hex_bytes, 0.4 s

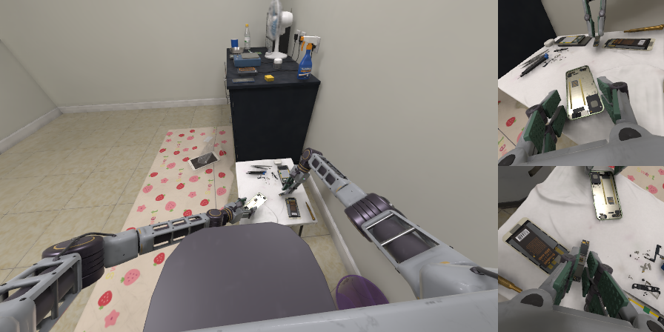R 206 744 579, -42 89 -18, -38 0 92, 15. L -17 761 484, 61 50 61, 70 1 -71, 66. Camera 794, -1 69 72, 100 2 0

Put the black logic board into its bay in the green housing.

89780A7E7849801766E47800800800800800800766
